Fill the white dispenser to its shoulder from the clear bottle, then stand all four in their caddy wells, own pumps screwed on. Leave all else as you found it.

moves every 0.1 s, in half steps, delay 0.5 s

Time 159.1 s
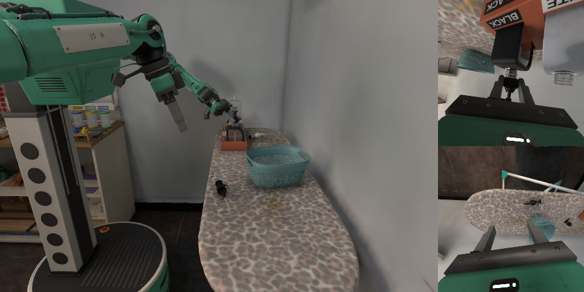C520 R475543406533594507478500598071e405501325 L520579551570549447561499579031e419512635

L498496501498500497500
L500492500495500496500
L500490500494500494500
L499490498496500493500
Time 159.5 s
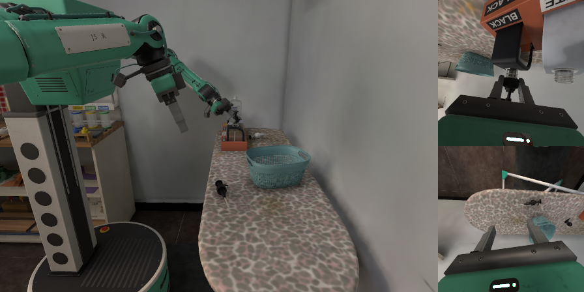C520 R476543406533594507478500598071e405501325 L520579551567554449561499579031e421509635

L497494499497500495500
hold
hold
hold
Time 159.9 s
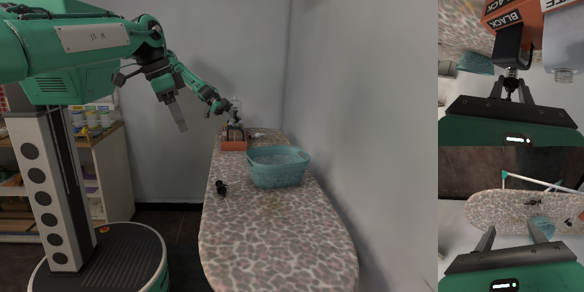C520 R475543406533594507478500598071e405501325 L521578551568552448561499579031e419510636

hold
L501500497503498505500
L502504496510498513500
L504504495513500518500e543460490
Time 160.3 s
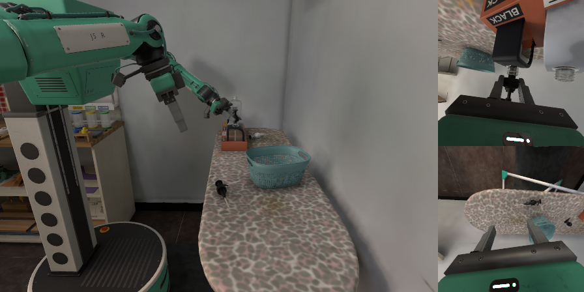C520 R475543406533594507478500598071e405501325 L521577551569549447561499579031e418512636

L505504497513500518500
L501506497509500511500
L498504501
L493502504
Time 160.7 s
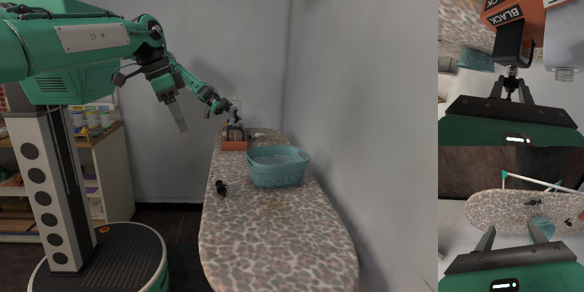C520 R475543406533594507478500598071e405501325 L521577551569550448561499580031e419511636

L491500505
L489498505499500498500
L491498505497500495500
L495498503489500486500
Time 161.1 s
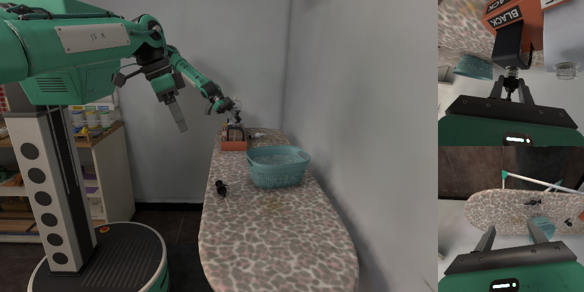C520 R476543405533594507478500598071e405501325 L522579550563562453560499580031e426505634

L496500500483500480500
L496504500488500484500
L500506500
L502506496
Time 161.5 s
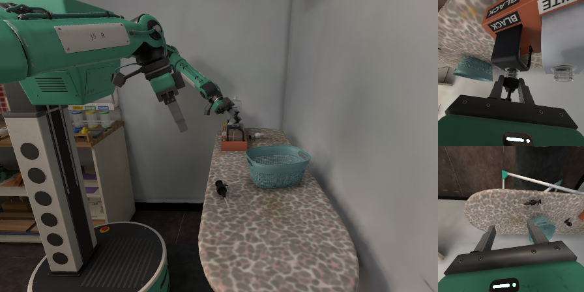C520 R475543406533594507478500598071e405501325 L520579551564561453560499580031e423505635

L502508496
L501508497
L499506498
L498506501
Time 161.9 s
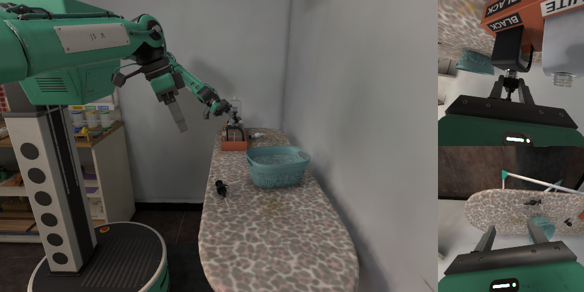C520 R475543406533594507478500598071e405501325 L520580552569550448560499580031e417514635

L498506501
hold
L500498500
hold
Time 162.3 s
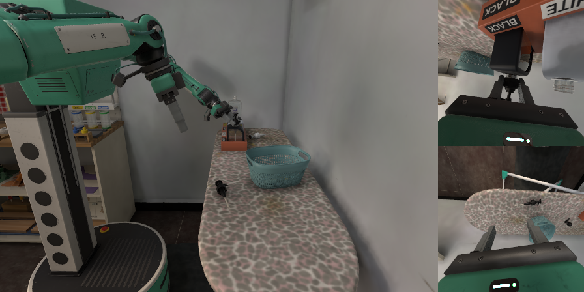C520 R475543406533594507478500598071e405501325 L521582551569550448560499580031e418516635

hold
hold
hold
hold
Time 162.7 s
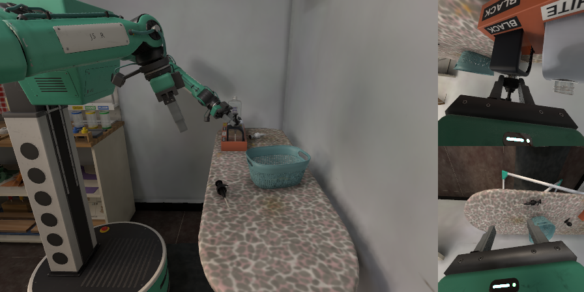C520 R475543405533594507478500598071e405501325 L521582551569550448560499580031e418516635

L497498499500500500517
hold
hold
hold
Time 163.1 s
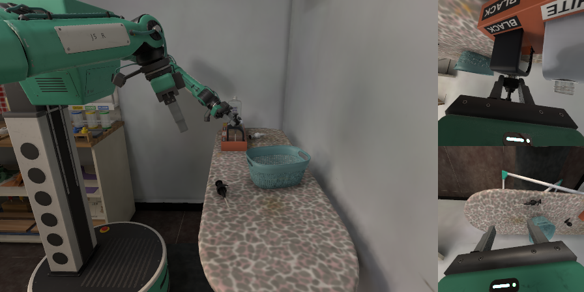C520 R475543406533594507478500598071e405501325 L521582551569550448560499580031e418516635

hold
hold
hold
hold
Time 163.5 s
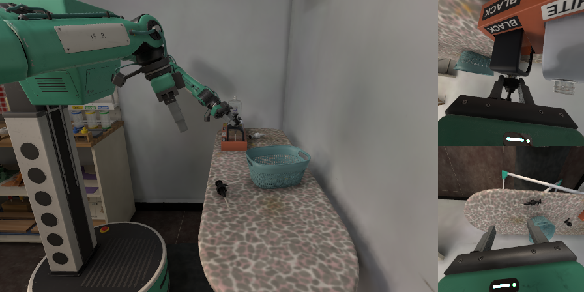C520 R475543406533594507478500598071e405501325 L521582551569550448560499580031e418516635

L495496503
L486490508
L475480517498498501500
L467468523497496507500
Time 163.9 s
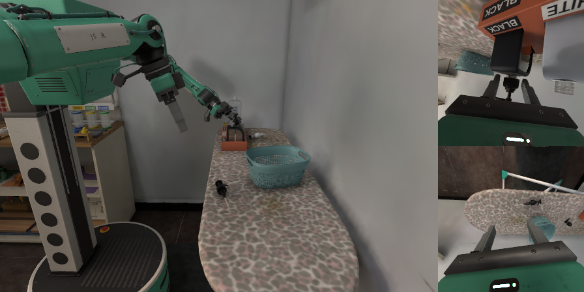C520 R475543406533594507478500598071e405501325 L521582551569550448560499580048e418516635

L470460523492490517500
L481458514485480530500
L491464505483472541500
L498470497480468547500
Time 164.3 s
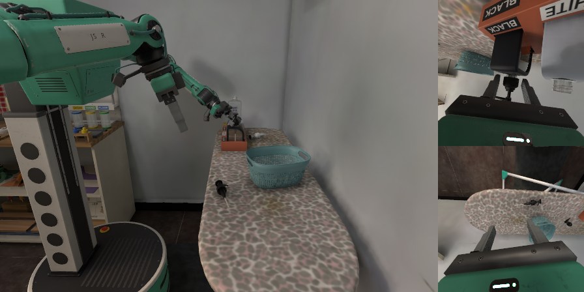C520 R476543406533594507478500598071e405501325 L519581552569550448560499580048e415514636

L503478493479464550500
L503484493481460549500
L506486494483456548500
L506488494484454547500
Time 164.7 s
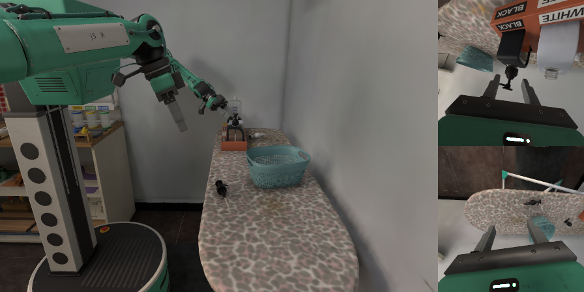C520 R475543406533594507478500598071e405501325 L514573556567557451550514585048e414503639

L506490494488454545500
L504494495489452544500
L506494494490450541500
L506494494492448540500e548494475
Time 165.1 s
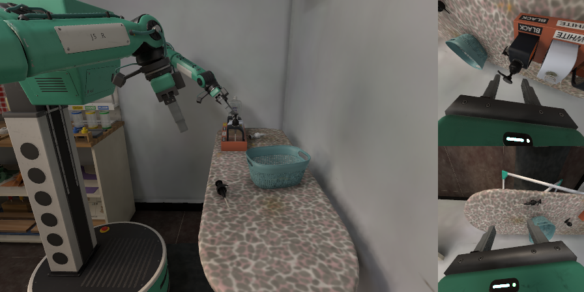C520 R475543406533594507478500598071e405501325 L515569555557570458521537590048e418500638

L504496495495446538500
L504496495499444536500
L504498495500444535500
L504498495502442534500
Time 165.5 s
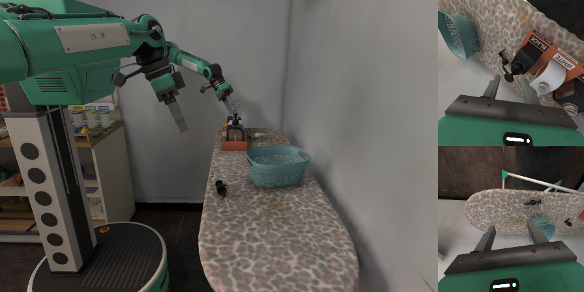C520 R475543406533594507478500598071e405501325 L517567554543585468470546583048e427501633

L504500495504442533500
L502502496507442531500e548496464
L503502498508442528500
L502502499510442524500
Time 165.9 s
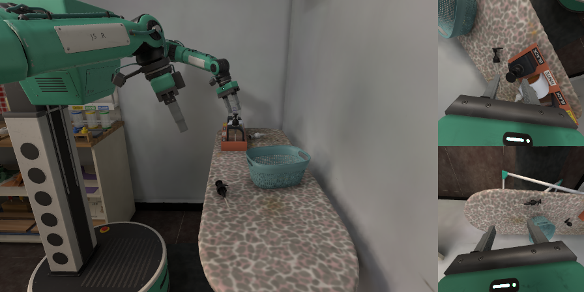C520 R475543406533594507478500598071e405501325 L518567553529594480429535561048e437500628

L499502498510452520500
L497500499508466514500
L498500501507480507500
hold
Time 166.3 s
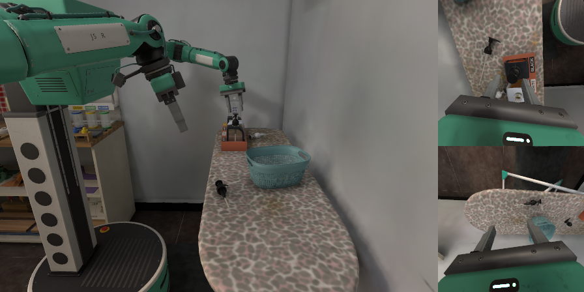C520 R475543406533594507478500598071e405501325 L519567552512599492404514526048e447500621

L498498501500498500500
L497498502
hold
hold
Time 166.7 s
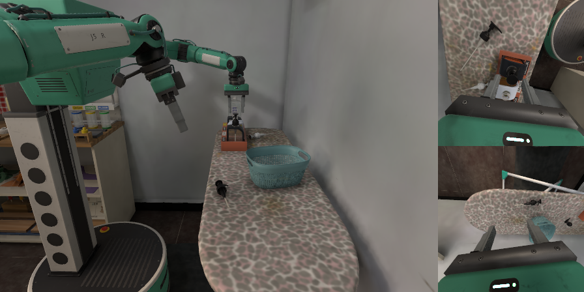C520 R475543405533594507478500598071e405501325 L519568552501600500400501495048e452500616

hold
L494522501
L492544502
L492558502e503518493
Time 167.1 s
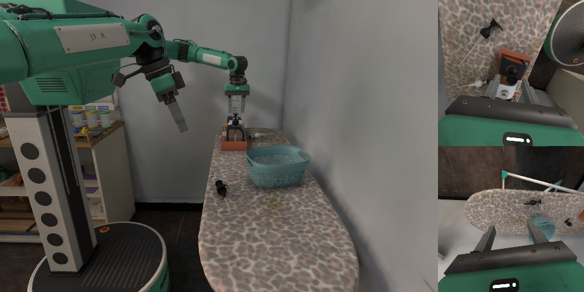C520 R475543405533594507478500598071e405501325 L519568552500600500400500493048e452500616

L496556500
L498544501
L498526501
L497510499
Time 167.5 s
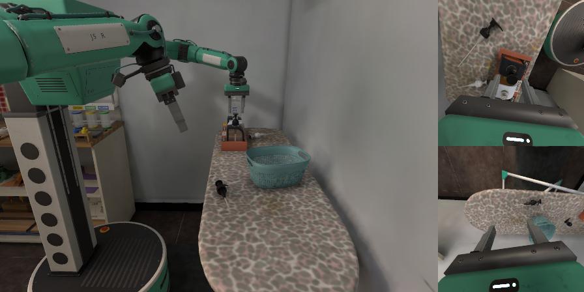C520 R475543405533594507478500598071e405501325 L519569552500600500400500493048e452501616

L497502499
hold
L498498501500500500474
hold
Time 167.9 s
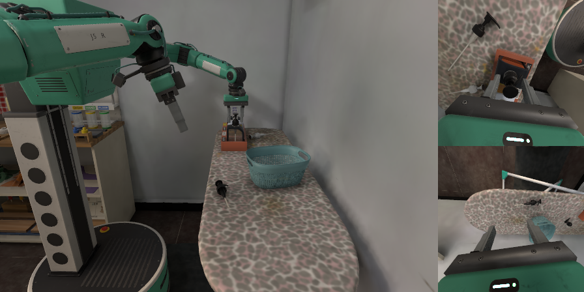C520 R475543405533594507478500598071e405501325 L518581553500600500400500493048e452505615

hold
hold
hold
hold
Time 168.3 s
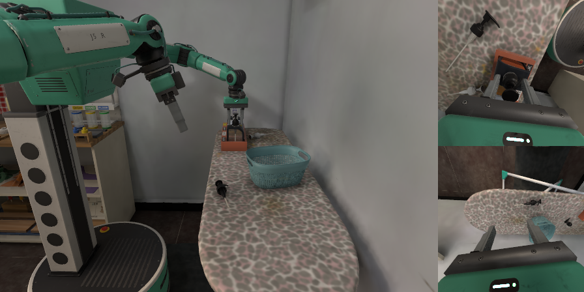C520 R475543405533594507478500598071e405501325 L518582553500600500400500493046e452505615

L497498499500524500500
L497498499500550500500
L498498501499580498500
L498498501499602498500e505492497
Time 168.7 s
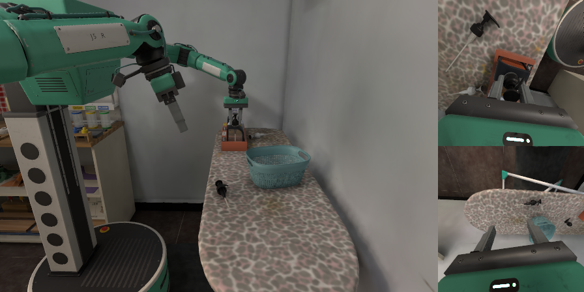C520 R475543405533594507478500598071e405501325 L518582553500600500400500493032e452505615

L497498499497614499500
L499500498498616501500
L499500498499616498500e505492497
L497500499497616499500
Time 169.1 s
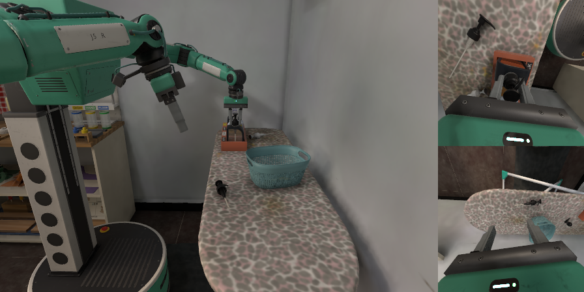C520 R475543405533594507478500598071e405501325 L518582553500600501401500517032e452505615

L497498499497614499500
L497500499497616499500e502496499
L497500499497616499500
L497500499498616501500
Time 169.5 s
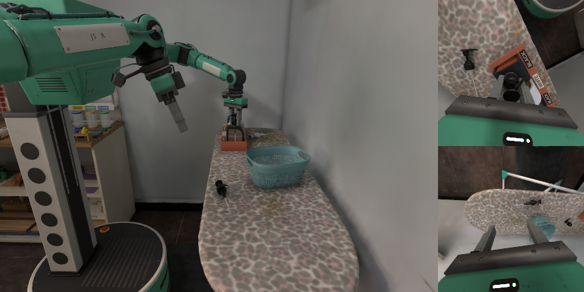C520 R475543406533594507478500598071e405501325 L518582553500600501445499583032e453503614

L497500499498616501500e506498494
L497500499498616501500
L497500499498616501500
L497500499498616501500e506496494
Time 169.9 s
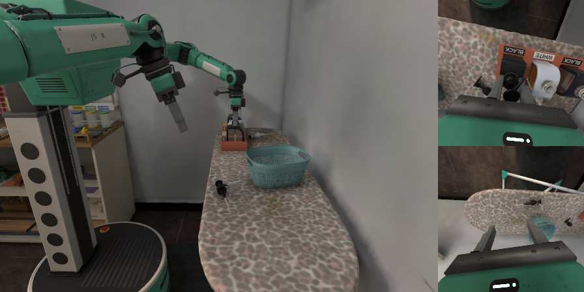C520 R475543406533594507478500598071e405501325 L518582553501600501525499597032e453502615

L497500499498616501500
L496500500498616501500
L496500500498616501500e503494498
L496500500498616501500
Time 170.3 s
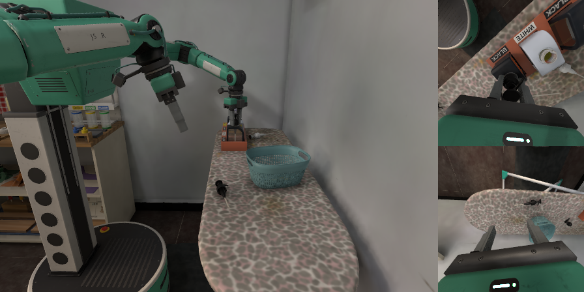C520 R475543405533594507478500598071e405501325 L519583553501600501589499546032e453502614

L496500500499616503500
L497500502499616503500e506498494
L497500502500616500500
L497498502500612500500
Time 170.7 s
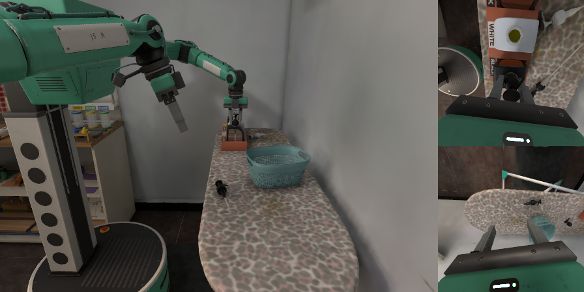C520 R475543405533594508478500598071e405501325 L519583553501600500594499465032e453500614

L497498502500592500500e507494493
L498498501500566500500
L498498501500536500500
L498498501500514500516
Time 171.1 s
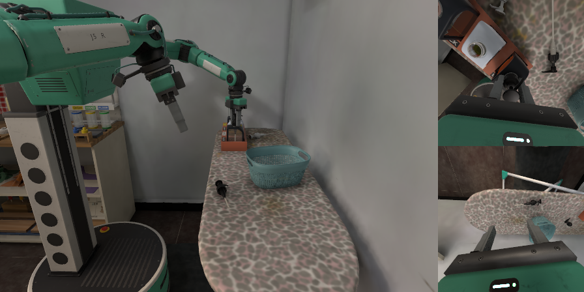C520 R475543405533594507478500598071e405501325 L519583552500600500536500407032e454499614

hold
hold
hold
L497494499
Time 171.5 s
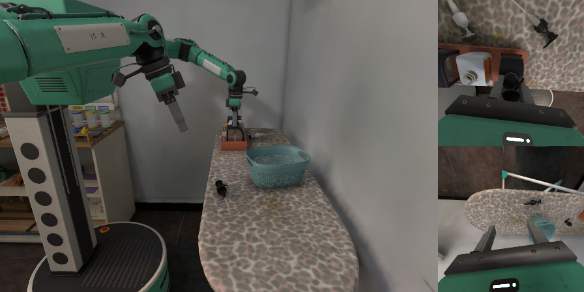C520 R475543405533594507478500598071e405501325 L518583553500600500478500402032e454498614

L497476499
L498454501
L500440500500494500500
L500438500500484500500
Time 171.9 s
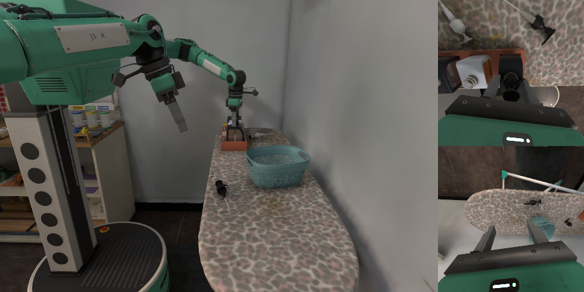C520 R475543405533594507478500598071e405501325 L518583553500600500475500403048e454498614

L498452501501458502500
L498472501501430502500e502490499
L498488501501406502500e502492499
L498496501500390500500e502496499
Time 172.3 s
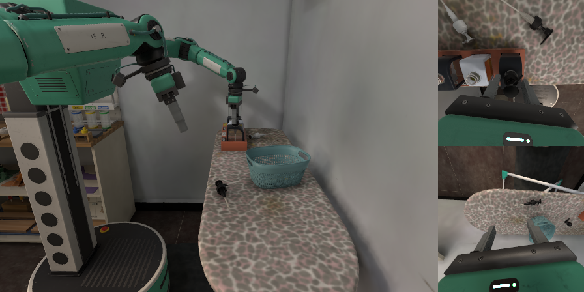C520 R475543405533594507478500598071e405501325 L518577553500600500476500403048e453496615

L498498501500382500500
L498498501501380502500
L497498499501380502500
L497498499501380502500e506498494
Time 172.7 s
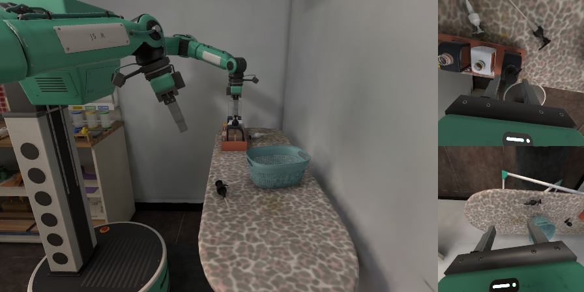C520 R475543405533594507478500598071e405501325 L518569553500600500513500401048e453493616

L498500501501382502500
L500498500501382502500
L498500501501380502500
L498498501502380499500e504502495
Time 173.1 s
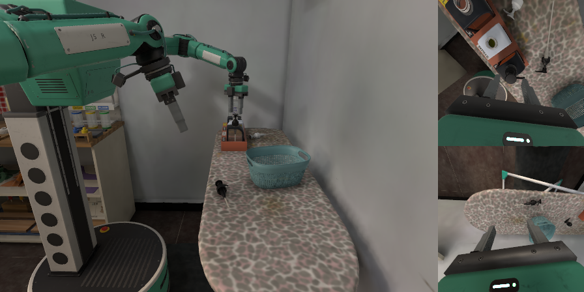C520 R475543405533594507478500598071e405501325 L518568553500600500576500436048e452493616

L498498501502380499500
L497498499501382502500
L497500499501382502500e502502499
L498498501501380502500
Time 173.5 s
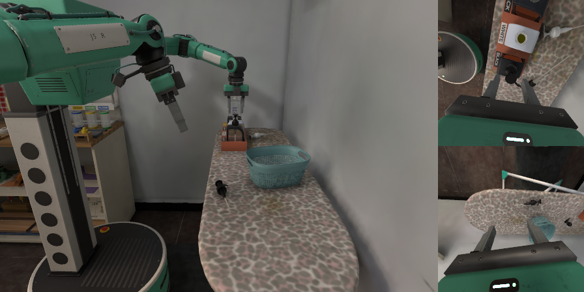C520 R475543405533594507478500598071e405501325 L518568553499600500596501527048e452494616

L498498501500380500500
L498496501500380500500e500500500
L497498499501380502500
L497498499501382502500
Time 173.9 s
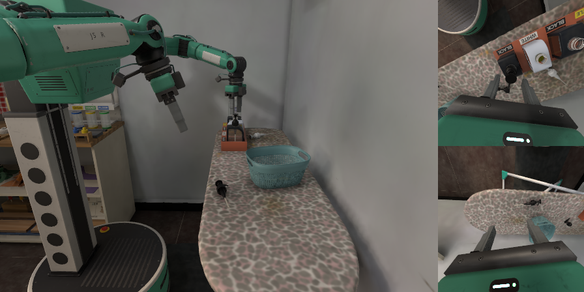C520 R475543405533594508478500598071e405501325 L518568553500600500542500591048e452494616

L498500501501382502500e504506495
L498498501500380500500
L498498501502380499500e504502495
L496500500501384502500
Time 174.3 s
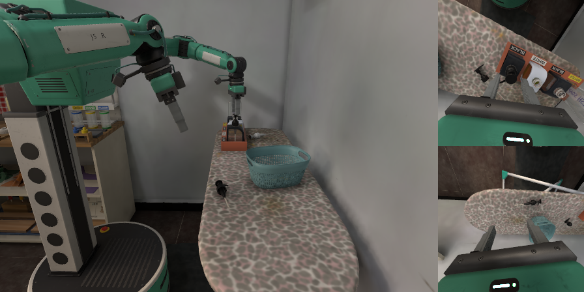C520 R475543406533594507478500598071e405501325 L518568553500600500457500590048e452495616

L498498501501400502500
L498502501500422500500e502500499
L500520500502456499500
L497540499500484500500
